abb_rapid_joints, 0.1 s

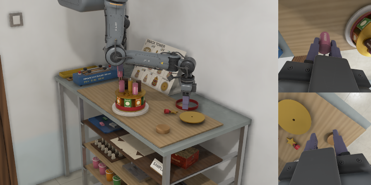R joints -7 -6 24 93 25 -84 -3, 333 -398 156, 0 0 -100, -73 -68 0, 42. L joints 66 37 -119 106 -50 -30 134, 305 182 191, 1 -1 -100, -34 -94 0, 29. Torso joints 786. Base. Camera -849 -1689 935, 53 76 -38, 82 -57 1
T_ROB_R: MoveAbsJ [-6.9,-5.7,24.0,93.4,25.4,-84.3,-2.6], vmax, fine, tool0;
T_ROB_R: g_MoveTo 41.8;
T_ROB_L: MoveAbsJ [65.8,36.8,-119.3,106.2,-50.4,-30.3,134.0], vmax, fine, tool0;
T_ROB_L: g_MoveTo 29.1;
Set_torso [786.2];
Set_base [0.0,0.0,0.0];

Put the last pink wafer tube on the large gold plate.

T_ROB_R: MoveAbsJ [-6.9,-5.8,24.0,93.5,25.4,-84.4,-2.6], vmax, fine, tool0;
T_ROB_L: MoveAbsJ [68.9,28.0,-119.0,108.1,-56.6,-29.6,133.9], vmax, fine, tool0;
T_ROB_L: g_MoveTo 26.9;
